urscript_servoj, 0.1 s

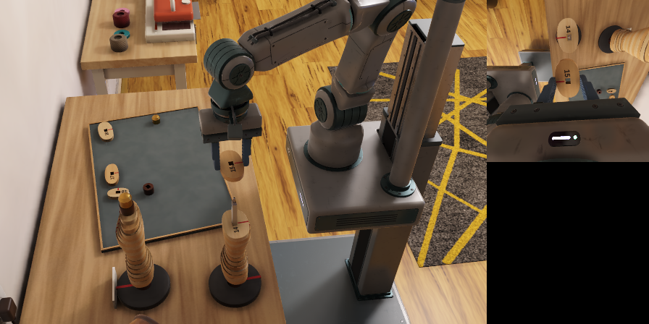R joints 75 -21 102 95 21 81 108, 373 303 315, -1 0 -100, 100 9 -1, 47. Torso joints 497. Base. Camera 438 1070 1014, -9 -73 -67, -99 11 1
servoj([1.3107, -0.3717, 1.7722, 1.6635, 0.3667, 1.4180, 1.8929])
rq_move(146)
set_torso([0.497])
set_base([0.000, 0.000, 0.0000])

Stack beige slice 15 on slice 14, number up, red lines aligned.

servoj([1.3319, -0.3970, 1.7924, 1.6383, 0.3882, 1.4301, 1.8950])
rq_move(156)
set_base([0.000, 0.000, -0.0001])
